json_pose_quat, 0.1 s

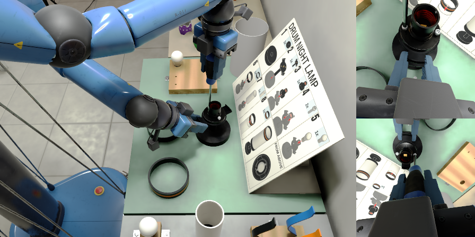R 584 119 1044, -3 -1 -100, -71 70 1, 30. L 550 69 881, 61 36 -71, 50 -86 0, 28. Base. Camera 525 -444 1554, -4 62 -78, 100 1 -5
{"right": {"position": [0.584, 0.119, 1.044], "rotation": [0.016, 0.387, -0.922, -0.001], "gripper": 0.030}, "left": {"position": [0.550, 0.069, 0.881], "rotation": [0.102, -0.892, -0.241, -0.370], "gripper": 0.028}, "base": [0.000, 0.000, 0.000]}

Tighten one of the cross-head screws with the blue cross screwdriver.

{"right": {"position": [0.584, 0.119, 1.049], "rotation": [0.014, 0.395, -0.919, -0.001], "gripper": 0.020}, "left": {"rotation": [0.102, -0.891, -0.242, -0.370], "gripper": 0.000}}
